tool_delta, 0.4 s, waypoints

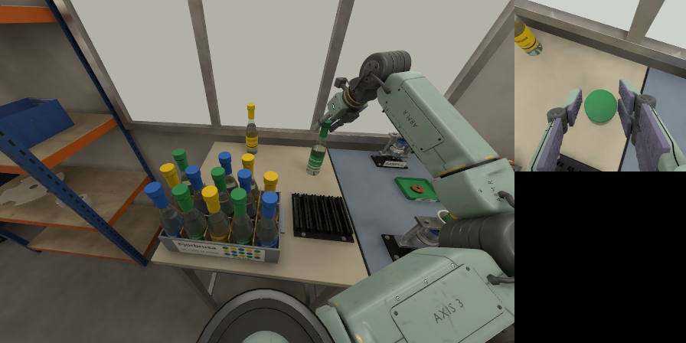R 240 287 561, -14 82 56, 97 0 24, 46. Base. Head 6 42. Camera 506, 0 67 74, 100 0 0

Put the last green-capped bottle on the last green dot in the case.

R500500500500500500460 B500500500 E500500
